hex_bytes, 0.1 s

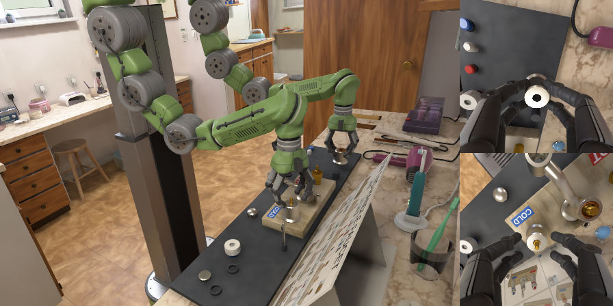R 116 482 693, 0 100 0, 95 0 33, 46, tips 18 -31 146, 18 31 146, -18 31 146, -18 -31 146. L 354 519 1002, 0 100 0, 89 0 -46, 20, tips 19 18 146, 18 -17 145, -18 -18 146, -18 19 146. Base. Camera 593, -4 43 90, 99 10 0

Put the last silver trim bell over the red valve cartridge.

8B576780080380266DA2480080080080080080080080080080080080070D7BB772800800800F5B7F97E67E980081A7F28008247E78007DF7EC800800800
